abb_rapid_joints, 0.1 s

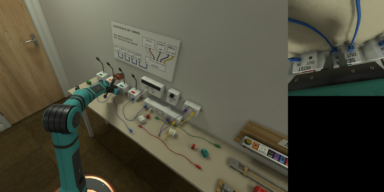R joints -44 14 103 -49 32 69, 720 517 37, 71 13 -70, -18 98 -1, 15. Base. Camera 180 -367 880, 53 54 -65, 74 -67 5
MoveAbsJ [-44.2,14.1,103.0,-49.2,32.2,69.0], vmax, fine, tool0;
g_MoveTo 14.8;
Set_base [0.0,0.0,0.0];

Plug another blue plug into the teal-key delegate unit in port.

MoveAbsJ [-43.9,14.6,102.2,-48.8,32.1,68.4], vmax, fine, tool0;
g_MoveTo 0.0;
Set_base [-0.1,0.0,0.0];
